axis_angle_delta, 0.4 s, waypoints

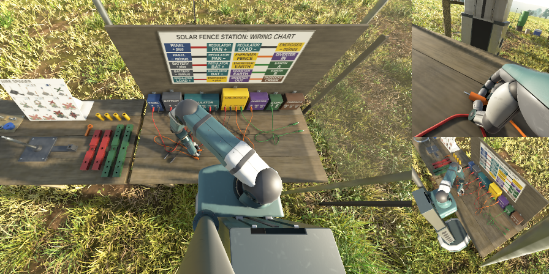R 331 216 -4, 9 -51 -86, -99 -17 -1, 2, tips 18 33 105, 19 55 107, 7 44 71. Base. Head 0 64. Camera 2 173 896, 44 0 -90, 0 -100 0

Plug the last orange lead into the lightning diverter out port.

position: -0.6 -4.4 3.4; rotation: -0.23 -0.45 -0.86 11.8; gripper: 0.0; thumb: 0.1 1.6 -0.8; index: 0.3 -1.7 -1.0; middle: 0.0 0.0 -0.5
base: 0.0 0.0 0.0
